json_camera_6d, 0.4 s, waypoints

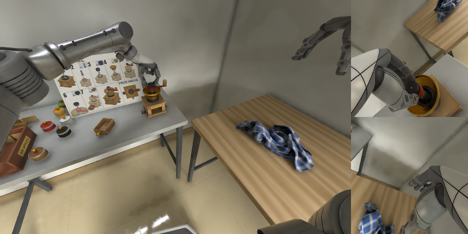R 416 -161 378, 0 74 67, -18 -66 73, 104, tips 9 -10 133, 25 112 135, 7 113 135, -11 113 131. L -127 -173 657, 1 73 68, -95 21 -21, 24, tips 15 -30 134, 26 -70 135, 6 -69 135, -11 -45 61. Base. Camera 491, 0 -74 -68
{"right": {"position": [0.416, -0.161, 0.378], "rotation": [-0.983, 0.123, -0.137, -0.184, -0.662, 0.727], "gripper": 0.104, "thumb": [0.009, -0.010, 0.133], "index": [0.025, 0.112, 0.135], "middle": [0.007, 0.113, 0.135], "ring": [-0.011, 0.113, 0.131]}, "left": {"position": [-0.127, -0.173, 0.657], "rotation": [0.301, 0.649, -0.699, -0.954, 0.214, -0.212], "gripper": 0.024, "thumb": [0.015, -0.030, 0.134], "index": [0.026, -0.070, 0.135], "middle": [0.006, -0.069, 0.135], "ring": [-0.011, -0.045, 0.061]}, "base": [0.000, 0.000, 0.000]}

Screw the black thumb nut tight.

{"right": {"position": [0.416, -0.161, 0.378], "rotation": [-0.983, 0.123, -0.137, -0.184, -0.662, 0.727], "gripper": 0.104, "thumb": [0.009, -0.010, 0.133], "index": [0.025, 0.112, 0.135], "middle": [0.007, 0.113, 0.135], "ring": [-0.011, 0.113, 0.131]}, "left": {"position": [-0.126, -0.172, 0.657], "rotation": [0.429, 0.612, -0.664, -0.903, 0.292, -0.314], "gripper": 0.028, "thumb": [0.015, -0.027, 0.134], "index": [0.026, -0.074, 0.135], "middle": [0.006, -0.073, 0.135], "ring": [-0.011, -0.045, 0.061]}, "base": [0.000, 0.000, 0.000]}
